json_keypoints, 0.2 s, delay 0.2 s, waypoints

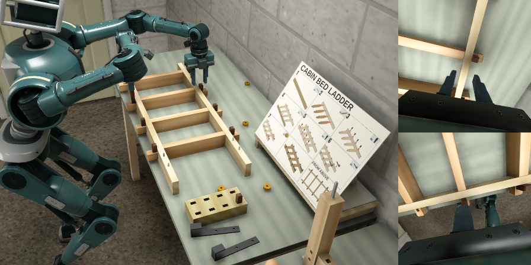R 311 101 118, 1 0 -100, 23 -97 0, 0. L 585 131 113, 0 0 -100, 97 25 0, 39. Base. Camera 436 -1335 964, 8 79 -60, 99 -10 0
{"right": {"points": [310.6, 100.9, 238.2, 309.0, 111.0, 118.3, 313.7, 91.6, 118.2]}, "left": {"points": [584.1, 131.5, 232.8, 613.2, 138.5, 112.8, 555.9, 124.0, 112.7]}, "base": [0.0, 0.0, 0.000]}

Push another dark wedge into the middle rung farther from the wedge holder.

{"right": {"points": [311.0, 101.1, 201.4, 309.4, 110.9, 81.3, 314.3, 91.2, 81.4]}, "left": {"points": [584.8, 131.6, 232.6, 613.3, 138.3, 112.6, 555.9, 124.3, 112.7]}, "base": [-0.1, -0.1, 0.000]}
